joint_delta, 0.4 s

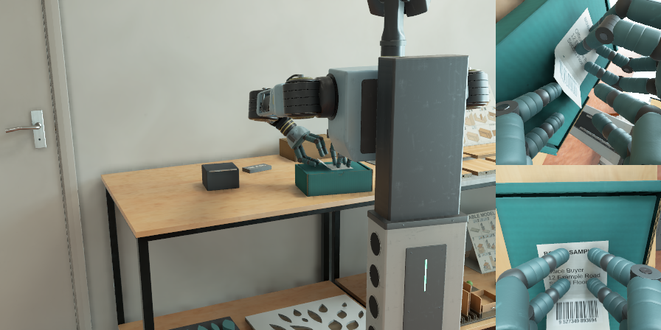R joints 77 17 -84 78 76 -89 -119, 514 -40 93, 2 -1 -100, -100 2 -2, 18, tips 19 -17 131, 19 17 131, -19 17 131, -19 -17 131. L joints 80 14 -97 39 -41 91 -109, 515 45 119, -47 -60 -65, -40 -51 76, 32, tips 18 23 131, 19 -25 131, -19 -23 131, -19 23 131. Torso joints 692. Base. Camera -1297 643 545, 96 -18 -23, -19 -98 -3

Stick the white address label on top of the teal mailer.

R501494498491502494497501t500500500i500500500m500501501r500494502 L512546503528499520495518t500511500i500491500m500489500r500511500 B500500500
